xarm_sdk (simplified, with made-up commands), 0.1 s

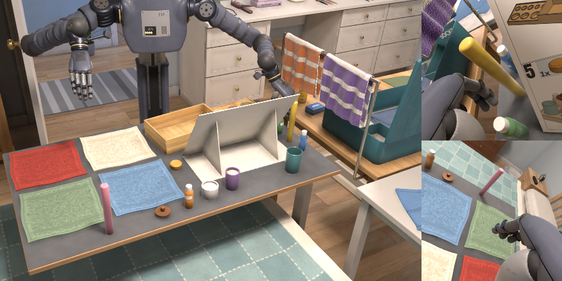R 540 -300 293, 0 0 -100, 100 0 0, 96, tips 15 -12 123, 21 106 124, 4 106 125, -13 107 122, -28 104 102. L 497 477 106, 0 0 -100, -75 -66 0, 48, tips 15 -15 124, 23 -78 125, 6 -79 125, -10 -40 66, -22 -39 60. Base. Camera 2054 -226 1004, -82 21 -53, 23 97 3
right.set_servo_cartesian([540.0, -300.0, 292.7, 179.9, -0.1, 90.1])
right.set_gripper_position(850)
right.move_thumb(15.0, -12.0, 123.1)
right.move_index(21.1, 105.6, 124.2)
right.move_middle(4.0, 106.3, 125.3)
right.move_ring(-12.5, 106.7, 121.6)
right.move_little(-28.1, 104.4, 102.2)
left.set_servo_cartesian([496.5, 477.4, 105.7, -179.8, -0.1, -48.8])
left.set_gripper_position(428)
left.move_thumb(15.1, -15.1, 124.3)
left.move_index(23.4, -78.3, 125.4)
left.move_middle(5.9, -78.7, 125.2)
left.move_ring(-10.1, -40.2, 66.3)
left.move_little(-21.7, -39.1, 60.0)
base.move(0.0, 0.0, 0.0)

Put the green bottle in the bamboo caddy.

right.set_servo_cartesian([539.9, -300.2, 292.6, 179.9, -0.1, 90.0])
left.set_servo_cartesian([496.6, 477.4, 92.5, -179.8, 0.0, -48.7])
left.set_gripper_position(430)
left.move_thumb(15.2, -15.5, 124.3)
left.move_index(23.8, -78.1, 125.4)
left.move_middle(5.8, -78.9, 125.2)
left.move_ring(-10.2, -40.6, 66.1)
left.move_little(-21.3, -39.1, 59.5)
